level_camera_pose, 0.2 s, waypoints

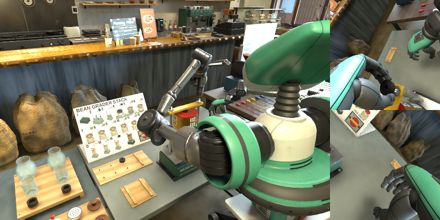R 299 589 1067, 1 100 0, -74 1 67, 40, tips 15 19 125, 21 74 125, 4 74 125, -13 75 122, -27 77 109. L 174 397 960, 0 100 0, -10 0 -99, 24, tips 15 -26 124, 24 -65 126, 6 -66 125, -10 -42 56, -22 -42 51. Base. Camera 790, 1 45 89, 100 -1 0
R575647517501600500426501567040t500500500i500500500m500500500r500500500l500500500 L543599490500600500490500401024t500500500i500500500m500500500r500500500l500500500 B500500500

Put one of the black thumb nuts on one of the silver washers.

L543602490499600501489501401010t501485496i499507498m500507498r501501501l501501500
